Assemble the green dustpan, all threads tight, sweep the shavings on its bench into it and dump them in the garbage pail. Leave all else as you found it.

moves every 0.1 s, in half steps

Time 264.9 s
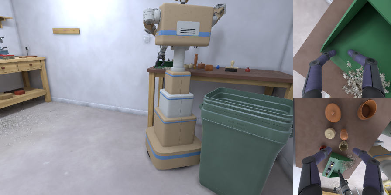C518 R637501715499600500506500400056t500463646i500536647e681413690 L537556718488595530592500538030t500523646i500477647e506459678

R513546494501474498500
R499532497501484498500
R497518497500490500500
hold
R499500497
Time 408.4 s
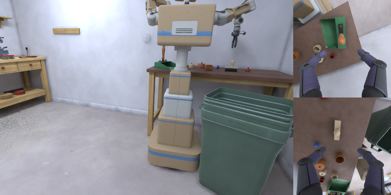C518 R718497673496600493474492404084t500449646i500550647e710416626 L548473726499600502423498564084t500550646i500450646e506394689

hold
hold
hold
hold
hold
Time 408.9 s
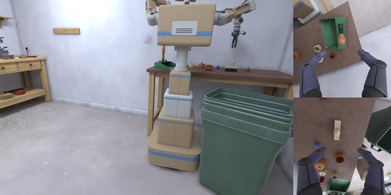C518 R718497673496600493474492404084t500449646i500550647e710416626 L548473726499600502423498564084t500550646i500450646e506394689

done
